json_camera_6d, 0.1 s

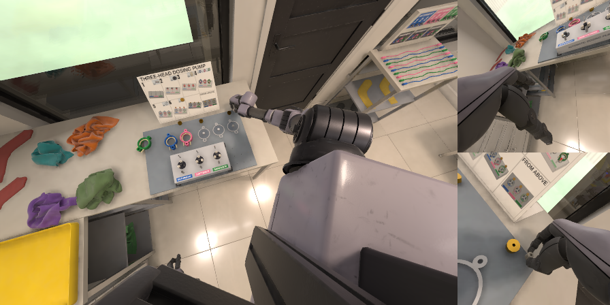R 40 -301 1050, 0 31 95, -59 -77 26, 0, tips 15 36 124, 21 59 126, 5 43 70, -11 40 62, -27 38 56. L -164 459 596, 0 32 95, 78 60 -20, 96, tips 15 12 123, 26 -105 124, 5 -106 125, -16 -106 122, -40 -102 103. Base. Camera 1732, 0 -31 -95
{"right": {"position": [0.040, -0.301, 1.050], "rotation": [-0.811, 0.556, -0.183, -0.585, -0.770, 0.255], "gripper": 0.000, "thumb": [0.015, 0.036, 0.124], "index": [0.021, 0.059, 0.126], "middle": [0.005, 0.043, 0.070], "ring": [-0.011, 0.040, 0.062], "little": [-0.027, 0.038, 0.056]}, "left": {"position": [-0.164, 0.459, 0.596], "rotation": [0.632, -0.735, 0.246, 0.775, 0.599, -0.201], "gripper": 0.096, "thumb": [0.015, 0.012, 0.123], "index": [0.026, -0.105, 0.124], "middle": [0.005, -0.106, 0.125], "ring": [-0.016, -0.106, 0.122], "little": [-0.040, -0.102, 0.103]}, "base": [0.000, 0.000, 0.000]}

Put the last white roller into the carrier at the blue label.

{"right": {"position": [0.040, -0.302, 1.042], "rotation": [-0.811, 0.556, -0.183, -0.585, -0.770, 0.255], "gripper": 0.001, "thumb": [0.016, 0.042, 0.123], "index": [0.021, 0.053, 0.124], "middle": [0.005, 0.043, 0.067], "ring": [-0.011, 0.040, 0.059], "little": [-0.027, 0.038, 0.054]}, "left": {"position": [-0.164, 0.459, 0.596], "rotation": [0.632, -0.735, 0.246, 0.775, 0.599, -0.201], "gripper": 0.096, "thumb": [0.015, 0.012, 0.123], "index": [0.026, -0.105, 0.124], "middle": [0.005, -0.106, 0.125], "ring": [-0.016, -0.106, 0.122], "little": [-0.040, -0.102, 0.103]}, "base": [0.000, 0.000, 0.000]}
